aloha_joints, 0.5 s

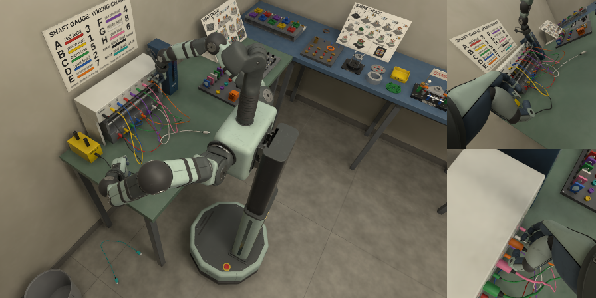R joints 131 5 9 78 12 -34 104, 655 -190 1082, 48 56 -68, -8 -74 -66, 14, tips 14 21 90, 14 58 92, 5 37 62, -8 34 55. L joints 170 44 -38 119 -38 -36 -70, 394 302 1102, 5 -41 -91, -67 66 -34, 14, tips 14 -21 90, 14 -58 91, 6 -37 62, -8 -34 55. Torso joints 808. Base. Camera -178 748 2106, 23 -57 -79, -88 -47 8
[2.960, 0.776, -0.660, 2.069, -0.655, -0.626, -1.224, 0.17, 0.014, -0.021, 0.090, 0.014, -0.058, 0.091, 0.006, -0.037, 0.062, -0.008, -0.034, 0.055, 2.289, 0.084, 0.154, 1.353, 0.212, -0.590, 1.814, 0.17, 0.014, 0.021, 0.090, 0.014, 0.058, 0.092, 0.005, 0.037, 0.062, -0.008, 0.034, 0.055, 0.808, 0.000, 0.000, 0.000]

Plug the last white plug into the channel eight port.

[2.958, 0.778, -0.660, 2.067, -0.655, -0.626, -1.225, 0.17, 0.014, -0.021, 0.090, 0.014, -0.058, 0.091, 0.006, -0.036, 0.062, -0.009, -0.034, 0.056, 2.467, 0.112, 0.114, 1.627, 0.169, -0.496, 1.780, 0.17, 0.014, 0.021, 0.090, 0.014, 0.058, 0.092, 0.005, 0.037, 0.062, -0.008, 0.034, 0.055, 0.808, 0.000, 0.000, 0.000]
